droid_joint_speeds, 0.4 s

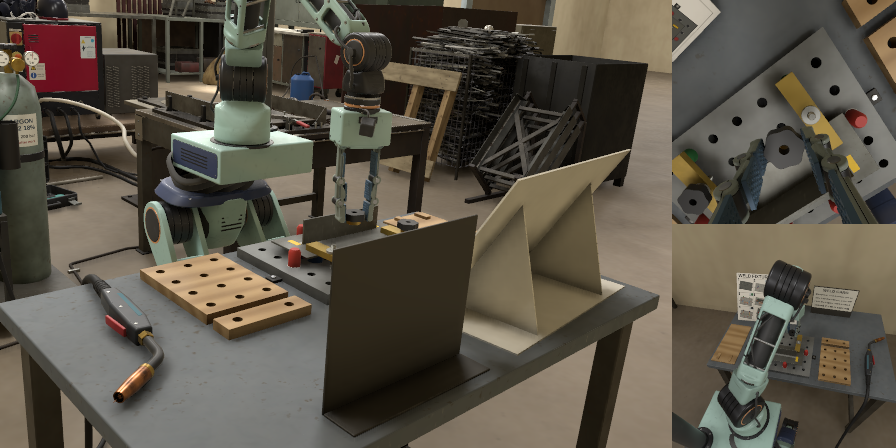R joints 36 30 34 105 -21 51 -151, 502 -77 131, 0 0 -100, -36 -93 0, 40. Torso joints 313. Base. Camera 1360 -931 488, -69 65 -31, 67 74 7

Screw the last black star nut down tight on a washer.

[0.27, 0.18, 0.14, 0.03, -0.24, -0.09, -0.46, 0.78, 0.002, 0.000, 0.000, 0.000]
